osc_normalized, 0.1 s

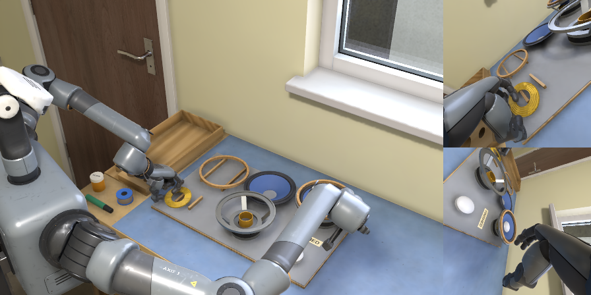R 718 -349 189, 62 -11 -78, 23 97 5, 67, tips 17 5 124, 27 88 125, 6 89 125, -13 40 66. L 474 184 35, -1 -1 -100, -99 -16 1, 16, tips 17 -24 107, 26 -69 109, 6 -44 75, -13 -40 67. Base. Camera -146 -1007 1193, 46 66 -59, 80 -60 -4

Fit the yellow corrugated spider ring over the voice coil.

[0.000, 0.000, 0.000, 0.000, 0.000, 0.000, -0.40, 0.000, 0.000, 0.000, 0.000, 0.000, 0.000, 0.000, 0.000, 0.000, 0.000, 0.000, 0.000, 0.000, 0.000, -0.034, 0.000, 0.000, 0.000, 0.66, 0.000, 0.000, 0.000, 0.000, 0.000, 0.000, 0.000, 0.000, 0.000, 0.000, 0.000, 0.000, 0.000, 0.000, 0.000]
